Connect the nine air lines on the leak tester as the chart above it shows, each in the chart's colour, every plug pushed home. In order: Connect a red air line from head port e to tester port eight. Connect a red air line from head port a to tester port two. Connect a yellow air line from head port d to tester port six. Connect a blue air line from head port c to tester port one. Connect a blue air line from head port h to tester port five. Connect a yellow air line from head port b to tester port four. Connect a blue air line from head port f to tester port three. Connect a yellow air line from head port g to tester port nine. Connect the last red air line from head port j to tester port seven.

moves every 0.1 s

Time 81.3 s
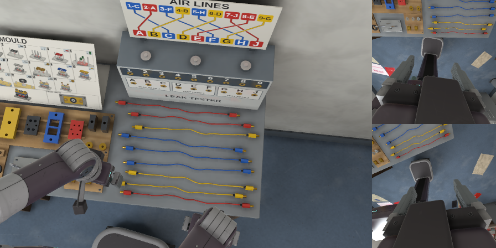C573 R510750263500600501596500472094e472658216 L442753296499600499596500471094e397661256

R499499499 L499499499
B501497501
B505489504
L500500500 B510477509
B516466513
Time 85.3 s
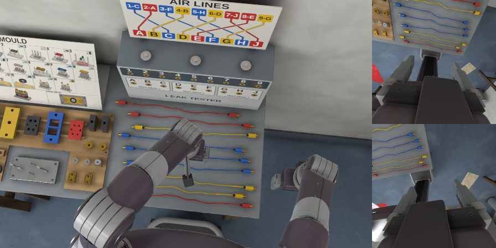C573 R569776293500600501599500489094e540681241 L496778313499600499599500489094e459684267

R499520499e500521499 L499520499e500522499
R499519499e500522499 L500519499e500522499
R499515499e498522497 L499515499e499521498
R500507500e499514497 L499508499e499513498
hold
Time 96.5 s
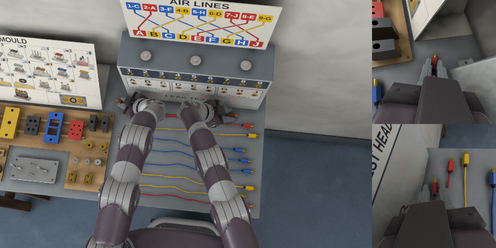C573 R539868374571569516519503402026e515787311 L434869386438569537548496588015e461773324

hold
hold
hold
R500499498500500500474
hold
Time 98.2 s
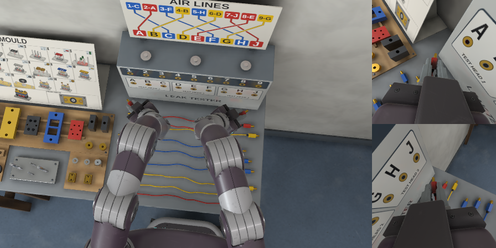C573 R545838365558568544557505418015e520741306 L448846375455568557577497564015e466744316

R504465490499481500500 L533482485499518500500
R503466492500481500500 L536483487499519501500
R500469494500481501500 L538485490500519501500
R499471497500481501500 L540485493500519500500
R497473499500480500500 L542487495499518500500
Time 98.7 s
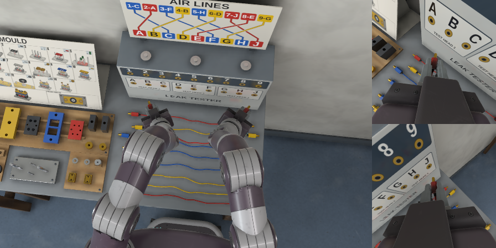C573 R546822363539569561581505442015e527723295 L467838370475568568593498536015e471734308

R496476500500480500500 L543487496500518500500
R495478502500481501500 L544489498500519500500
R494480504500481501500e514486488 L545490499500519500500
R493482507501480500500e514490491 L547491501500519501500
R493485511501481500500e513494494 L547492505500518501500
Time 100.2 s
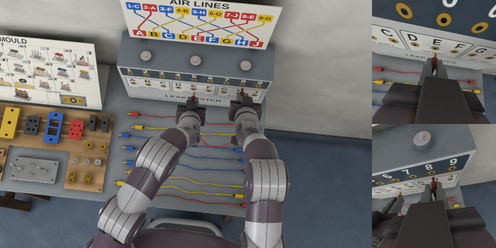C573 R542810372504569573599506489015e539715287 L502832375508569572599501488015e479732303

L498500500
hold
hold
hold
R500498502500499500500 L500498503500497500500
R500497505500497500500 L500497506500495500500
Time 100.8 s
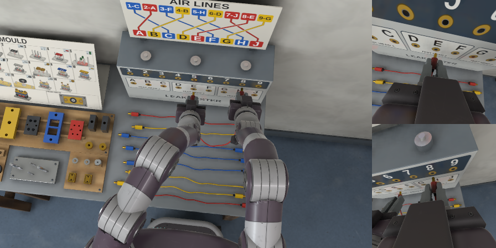C573 R542809373503569573599506490015e539715288 L502832376506569572600500491015e479732304

R501497508 L500498508500496500500
R501498509 L501499509
R501499512 L501499512
R501499515 L500499515
R501499518 L501498519
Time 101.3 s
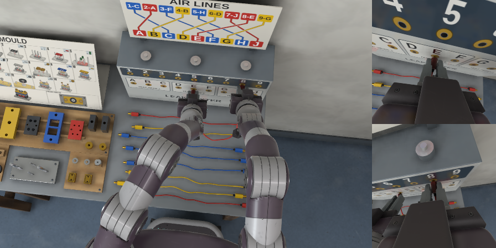C573 R542809378502570572600506492015e540717290 L503832381505570571600501493015e480734306

R502499521 L501499521
R501499520 L502499521
R501499515 L501499515
R500499506 L500499507
R499499499 L499499499
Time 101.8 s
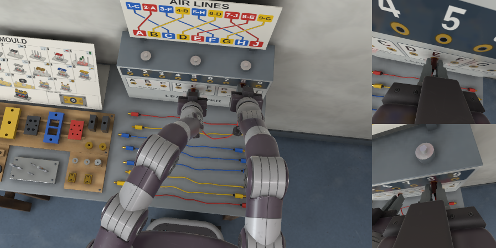C573 R542809379502570572599506492015e540718292 L503832382505570571600501493015e479736307

R499499497 L499499498
L499499498
hold
hold
hold
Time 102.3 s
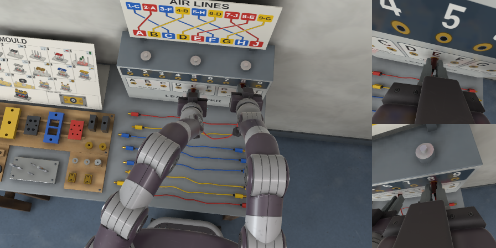C573 R542809379502569573599506492015e540717291 L503832382505569572600500493015e480735306

hold
R498498497
hold
hold
R498498496500500500513 L499499498500500500515
hold
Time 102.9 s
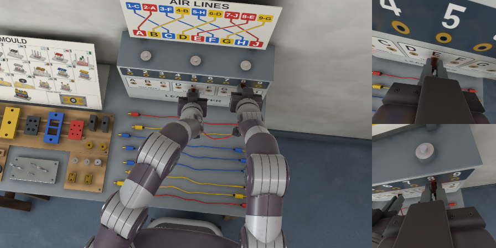C573 R542809379502568573599506492021e540717290 L503832382505569572600501493024e480734306

hold
hold
R499500497 L499498497
R498499481 L498493482
R496497463 L496488463
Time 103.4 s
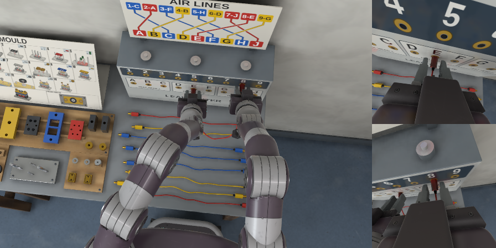C573 R542809376502569573599506492028e539715289 L503831379505569572600501493030e480733304

R495494449 L493484449500499499500
R494495444500501500500 L491482444500498500500
R495496445500503500500 L489483445500497500500
R497497446500504500500 L486486447500496500500
R500498446499507499500 L481489448499493500500
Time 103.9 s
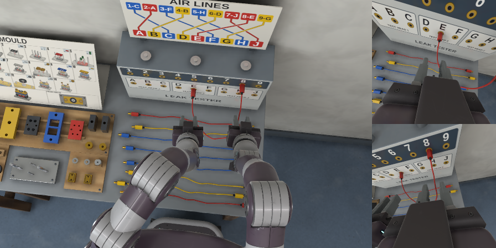C573 R540807349504568573599506488028e538706274 L498823353503569572600500496030e479719290

R502500447499511499500 L475492450499489501500
R505506453499515499500 L468500456500485501500
R509514461499518499500 L464508465500482500500
R512522473499519499500 L463515478499481500500
R513527483499520499500 L464519488499480501500
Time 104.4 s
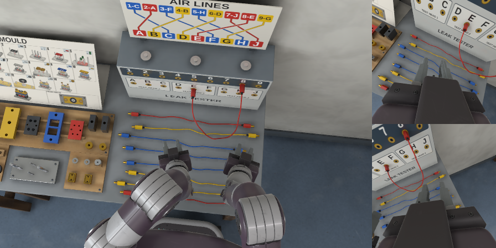C573 R543812327524569569593505463028e532706269 L482824333485569570598500522030e481716282

R512530491499520499500 L465522495500480501500
R511532495499520499500 L467523499500480500500
R511532499499520499500 L469523503500481500500
R510531502499520499500 L471522506500481500500
R509530506499519499500 L472521510500481500500
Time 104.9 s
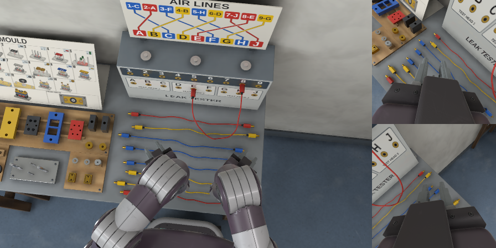C573 R549829325547569554574503432028e524720285 L466836334461569561584500554030e483727292

R508529510500519499500 L474520513500481500500
R507527514500519499500 L476519517500481501500
R506525518500519499500 L478518520500481501500
R505523522500519500500 L480517524500481500500
R504522525500520500500 L482516527500481500500
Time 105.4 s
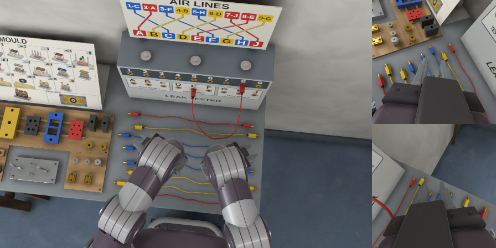C573 R553843334564569534546502411028e520736299 L454846344442569543561501580030e480738305

R503520528499519500500 L484515531501482500500
R501519532499519499500 L486514534501482500500
R500517538500519499500 L488513539501482500500
R499516542500518500500 L491513544500482500500
R499513544500515500500 L495512546500486500500
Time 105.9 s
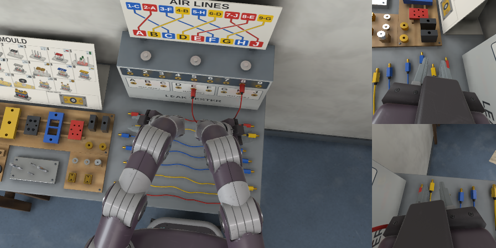C573 R554854352572569509513500401028e520755311 L447854363431569521531501595030e474755318

R500510542501510500500 L499509543500491500500
R501505526501505500500 L501504527501496500500
R501500509 L501500510
hold
hold
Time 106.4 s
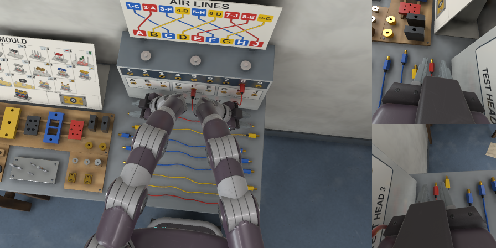C573 R554857364572569502503500400028e522768314 L447857375429569515522501598030e472767321

hold
L500499500500500500500
R501499501
R502499501
hold
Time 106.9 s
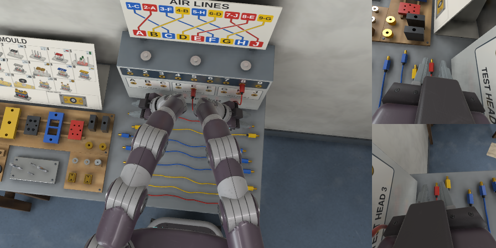C573 R554857364573569502503500400028e522769314 L447857375429569515522501598030e472767321

hold
hold
R500511498 L500512498
R499522498 L500523498
R500526498 L499527498
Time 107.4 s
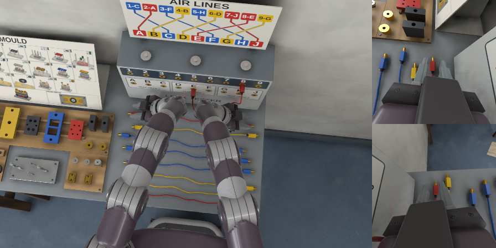C573 R554863364573569502503500400028e522773314 L447863375429569515522501598030e472772321

R500521499501500500500 L500521499501500500500
R500515499 L500515498
R500509499 L500508498
L500504499
R500500499
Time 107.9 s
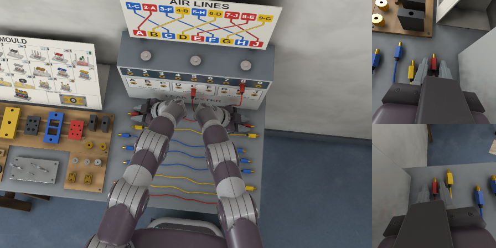C573 R554869364573569502503501400028e522781313 L447870375429569516522500598030e471779321

hold
R500499499500500500472 L500499499500500500470
hold
hold
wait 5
R500499498 L500499498
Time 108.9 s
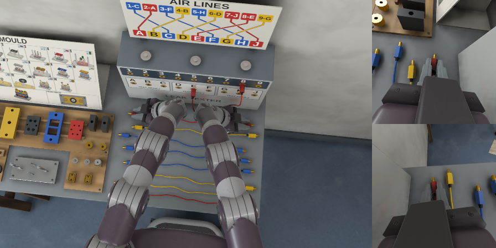C573 R554869364573569502503500400015e522781313 L447870375429569516522500598015e472780321

L500499497
hold
R500499498
L500499499
R499496497 L499496498
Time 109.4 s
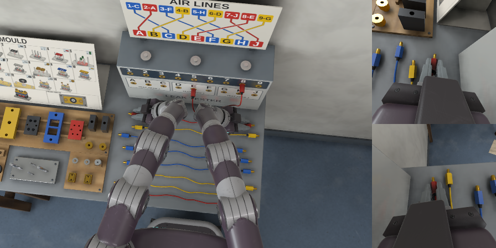C573 R554869364573569502503500400015e522781313 L447870374429569515522501598015e472779321

R496483490501497501500 L496482491501503500500
R491468481502494501500 L492468482501506500500
R484462469503490502500 L487463469501510499500
R478466461503488503500 L483467460501513498500
R473470458503486504500 L481472457501515498500
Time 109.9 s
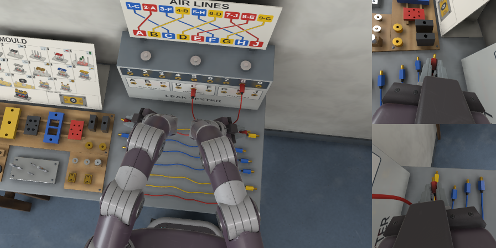C573 R546854351569571518519506402015e517755309 L441855362434570529538497592015e470754318

R470473459503484504500 L482476458501517498500
R466475463504483505500 L484478461501518498500
R464475467504482505500 L487479464501519498500
R461474473504482505500 L490480469501519498500
R459474477505481504500 L493481474502519498500
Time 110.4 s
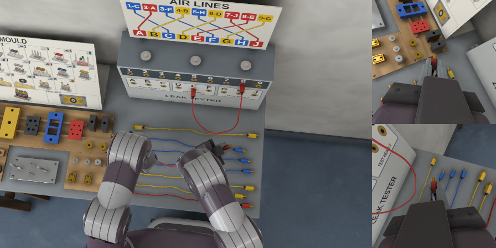C573 R527841334553573543548516414015e507734294 L434844344451571550566493575015e462735308

R457473483505481504500 L496481479502519498500
R456472487505481505500 L498480483502519497500
R454470492505481505500 L501479486501519497500
R453469495505481505500 L504478489502520498500
R451468499505481505500 L506477493502520498500
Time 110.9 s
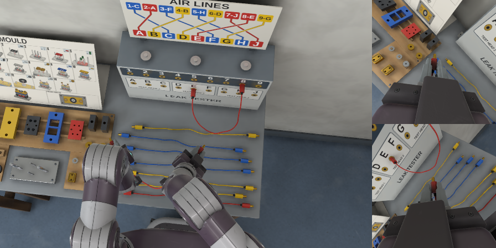C573 R504826329529571564572528436015e502721277 L434834336475571566587488547015e450724299

R450467503505481505500 L507476497502520498500
R448467507505481505500 L508477501502519498500
R447468512505481505500 L510478506502520497500
R448471518505481505500e503493494 L513480513502520497500e481484495
R450475525505481505500 L514483519502519498500
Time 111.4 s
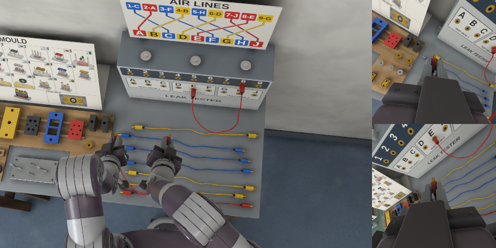C573 R477811335500567575586538466015e503713268 L439823339502570572597482514015e439714291

R454482535505482505500 L514490528502517498500
R460490543505484505500 L514497537501516498500
R469496549504488504500 L513505545501513498500
R479500553503491503500 L511511550501510499500
R489502555502493502500 L510516553501506499500
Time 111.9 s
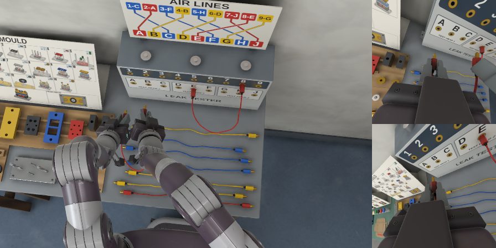C573 R461808359480562576589545487015e502719278 L445825360521568570597479491015e436717298

R497502554 L509518553501503500500
R502501551501498501500 L508517550501501500500
R504500545 L506513544
R503500528 L505507527
L503502510
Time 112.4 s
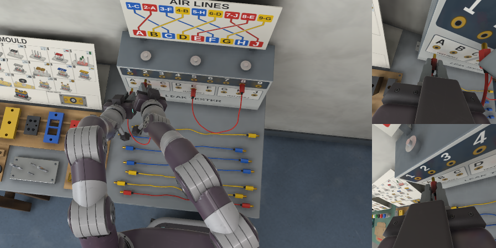C573 R461810381477561576589545490015e503729291 L448832381522568570597479489015e438729310

R501497500
L501498499
hold
hold
hold
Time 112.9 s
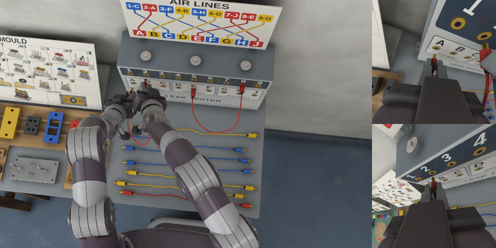C573 R461809381477561576588546490015e503729291 L448832381522567570597479490015e438730311

hold
hold
hold
hold
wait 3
R502499502500499500500 L501498504500501500500
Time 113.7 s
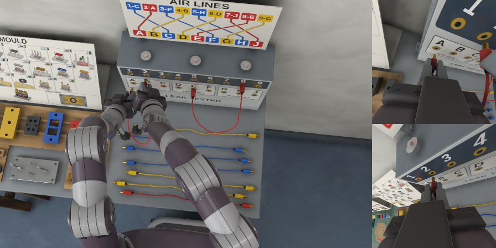C573 R461809381477561576588546490015e503729291 L448832381522567570597479490015e438730311

R502499506 L502498509500502500500
R502499508500499500500 L503498511
R502499509 L503498511500501500500
R502499512 L502499512
R502499515 L503499515
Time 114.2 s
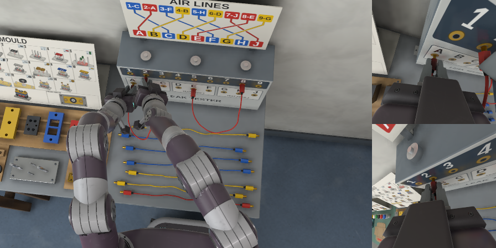C573 R462809385476561576589545492015e504731294 L449832386524568570597479487015e438732313

R503499518 L503499518
R503499520 L503499520
R503499520 L502499520
R502499515 L502498514
R502499507 L501498507
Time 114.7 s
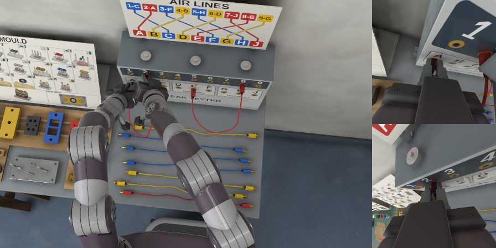C573 R462809387475562574589545492015e504733297 L449832389524569568597479488015e438734314

R501499499 L500498499
R501499497 L500498497
hold
hold
hold
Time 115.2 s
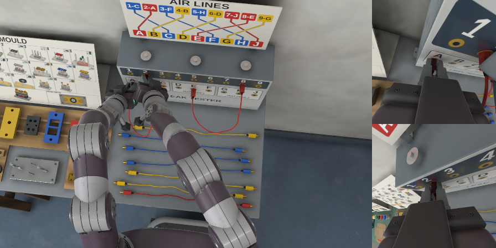C573 R462809387476561575589546492015e504732296 L449832389524568569597479488015e438732314

hold
hold
L501497498
hold
hold
R501499498500500500512 L501497497500500500512
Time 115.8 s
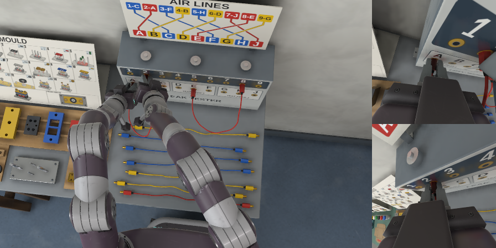C573 R462809387476561576589545491021e504732295 L449832389524568569597479488018e438732313

hold
R501498498
hold
R500499489 L500497489
R499498471 L498491471
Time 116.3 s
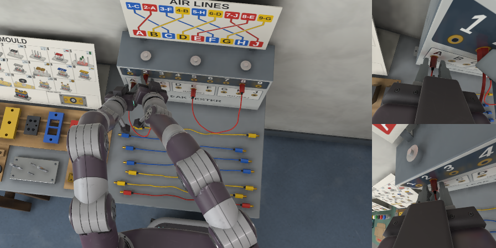C573 R461809385476561576589545491027e504731294 L449831386524568569597479488027e438731312

R499496455 L496485455
R499494446501501500500 L495482447501499500500
R502495444500502499500 L494482445500498501500
R505496445499504499500 L494484445499497501500
R512498446498506499500 L492487447499494501500
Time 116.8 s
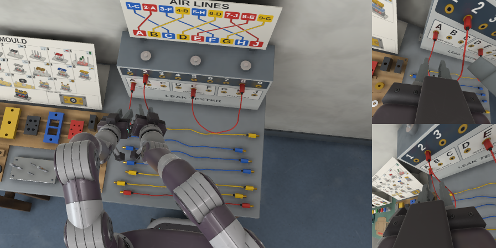C573 R462807358479561577588545488027e503720280 L445823359521568570597479491027e436718299

R519498446497508498500 L491489449499491501500
R529501449496511497500 L491494453499488501500
R538507455496515497500 L490500460498485501500
R546514464495517496500 L490508469498483502500
R550520473495518495500 L490513478498481503500
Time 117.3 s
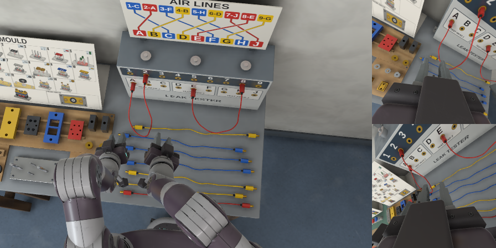C573 R479811335499567575585539466027e504712268 L440822339501570572597482516027e439713290

R551524480495519495500 L491517485498480503500
R551527485495520496500 L493519491497480503500
R551528489495520496500 L495520495498480502500
R551529492494519495500 L496520497498480502500
R550529495494519495500 L497520500498480503500
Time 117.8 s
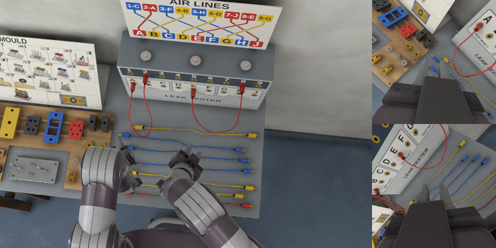C573 R504825329528572563571529436027e504717273 L436832336474572565586487549027e450721297

R548529498495519496500 L499520502498480503500
R546527500496519496500 L501519504498480502500
R545526502495519495500 L502518506498480502500
R543524505495519495500 L503517508498481503500
R542523507495519496500 L505516510498481503500
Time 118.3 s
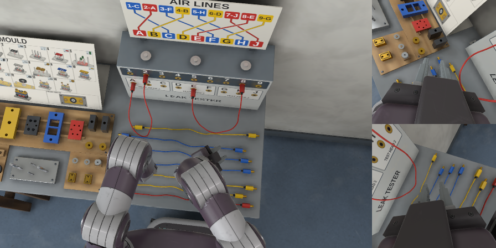C573 R528839331552574543547518414027e506728288 L436843339450572549564493576027e463731305

R540521510496519496500 L507515512499480502500
R538521512495519496500 L510514513499480502500
R536519515495519496500 L512514515498481502500
R534518518496518496500 L513513517498481502500
R533516521496518496500 L516513519499480502500
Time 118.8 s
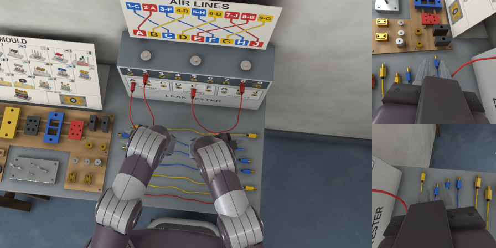C573 R547850339567572517517507402027e515742303 L442850348434570526534498594027e472742312

R531516524495518496500 L518513521499480502500
R528514529496517496500 L519513525498482502500
R523513535497514496500 L518512530498485502500
R516509530498509497500 L514509525499490501500
R507504516499504499500 L506504512500495500500
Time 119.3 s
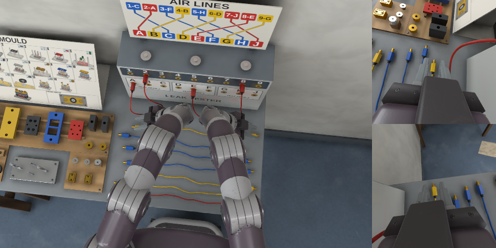C573 R559856353572569494492500400027e524762313 L451857361427568505508501600027e476761318

hold
L499498498
hold
hold
hold
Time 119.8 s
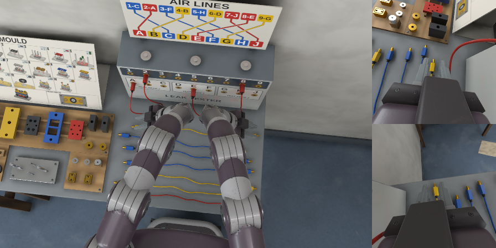C573 R559856354572569494492500400027e524763313 L451857361427568505508501600027e476763319

R500500500 L499500501
R500500500
L499500500
hold
hold
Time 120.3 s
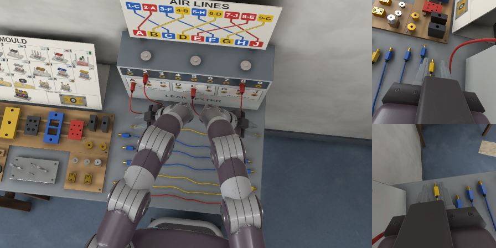C573 R559857354572569495492500400027e524763313 L451857362427568505508501600027e476763319

R500511499 L500511499
R500523499500501500500 L500523499
R500526499 L499527499
R500521500 L500522500501501499500
R499515499 L500515499
